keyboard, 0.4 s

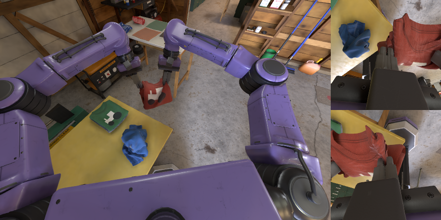R 0 403 419, -17 95 -27, 98 20 7, 5. L -131 402 401, 24 95 -21, 96 -21 18, 2. Base. Head -8 58. Camera 686, 0 85 53, 100 0 0

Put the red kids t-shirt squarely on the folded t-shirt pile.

R> x5 L> a1 w1 x2 B 0 0 14.3
